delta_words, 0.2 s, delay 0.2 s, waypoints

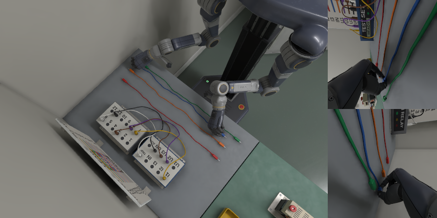R -213 1069 672, -55 68 48, -66 -1 -75, 0, tips 15 38 124, 16 59 126, 6 44 71, -10 40 63, -21 39 56. L 240 1069 249, 53 68 -51, 69 1 73, 0, tips 14 -38 124, 16 -58 126, 6 -44 70, -10 -40 62, -21 -40 56. Base. Camera 1082, -4 94 34, 100 5 0

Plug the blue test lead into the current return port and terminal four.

R right 2 up 30 near 4 tipaway 1 cw 1t504529486i506469484m500500496r500500495l500501496 L left 4 up 31 tipaway 0t505471486i507531484m500500497r500499496l500499497
